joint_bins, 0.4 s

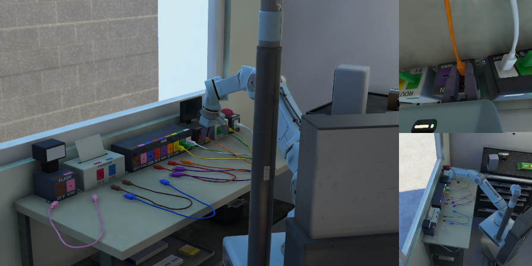R joints -4 57 16 56 -25 65 -45, 760 158 43, 20 17 -96, -67 75 -1, 11. Torso joints 403. Base. Camera -1134 527 651, 94 -17 -29, -18 -98 1

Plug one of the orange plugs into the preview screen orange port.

127 129 128 126 128 131 127 93 128 128 128 128
